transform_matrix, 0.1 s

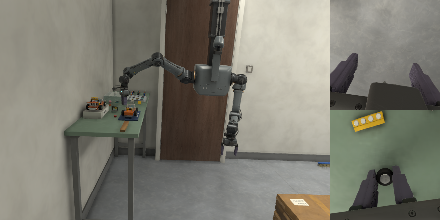R 181 -786 882, 0 0 -100, -83 -56 0, 28. L 450 108 583, 0 0 -100, 0 -100 0, 94. Base. Camera 2078 -379 1325, -97 -2 -25, -3 100 5
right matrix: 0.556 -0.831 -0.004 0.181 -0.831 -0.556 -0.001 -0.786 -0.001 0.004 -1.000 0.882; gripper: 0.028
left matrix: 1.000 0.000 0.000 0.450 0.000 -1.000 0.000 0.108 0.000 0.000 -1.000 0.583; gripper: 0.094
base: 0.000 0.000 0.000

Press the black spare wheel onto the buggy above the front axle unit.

right matrix: 0.592 -0.806 -0.003 0.190 -0.806 -0.592 -0.002 -0.781 -0.001 0.004 -1.000 0.918; gripper: 0.000
left matrix: 1.000 0.000 0.000 0.450 0.000 -1.000 0.000 0.107 0.000 0.000 -1.000 0.583
